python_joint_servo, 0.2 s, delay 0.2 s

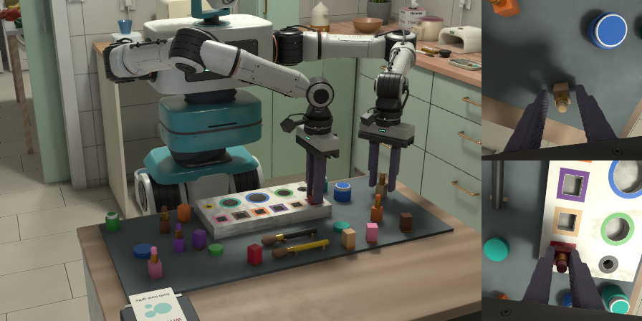R joints 107 -16 -119 65 -59 69 -19, 445 120 54, 0 0 -100, -100 1 0, 21. L joints 92 65 -98 108 89 -84 -17, 431 324 41, 1 0 -100, -87 -49 -1, 41. Torso joints 305. Base. Camera 1631 -549 698, -86 35 -38, 38 93 -1
right.servo_j([1.874, -0.271, -2.069, 1.131, -1.024, 1.209, -0.340])
right.gripper.move(0.021)
left.servo_j([1.604, 1.135, -1.708, 1.891, 1.546, -1.461, -0.300])
left.gripper.move(0.041)
torso.move(0.305)
base.move(0.000, 0.000, 0.000)

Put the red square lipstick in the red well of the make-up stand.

right.servo_j([1.872, -0.271, -2.071, 1.132, -1.025, 1.206, -0.337])
right.gripper.move(0.033)
left.servo_j([1.603, 1.138, -1.706, 1.889, 1.552, -1.459, -0.306])
left.gripper.move(0.015)
